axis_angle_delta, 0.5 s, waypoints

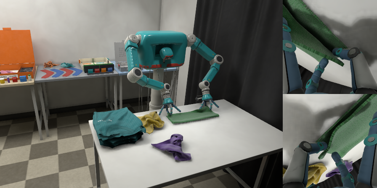R 398 -69 831, 57 -1 -82, 82 -2 57, 17, tips 0 -16 122, 92 0 112, 0 14 122, -91 0 113. L 421 296 829, 57 -3 -82, -82 3 -57, 16, tips 0 16 122, 92 0 113, 0 -13 122, -91 0 113. Base. Camera 1690 -830 1615, -86 34 -39, 35 93 3

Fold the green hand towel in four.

right position: -3.3 0.1 0.6; gripper: 3.7; thumb: 0.0 -0.9 0.1; index: 0.4 0.0 -0.4; middle: 0.0 1.2 0.1; ring: -0.6 0.0 -0.5
left position: -3.3 0.1 0.6; gripper: 3.7; thumb: 0.0 0.9 0.0; index: 0.5 0.0 -0.5; middle: 0.0 -1.2 0.1; ring: -0.4 0.0 -0.4
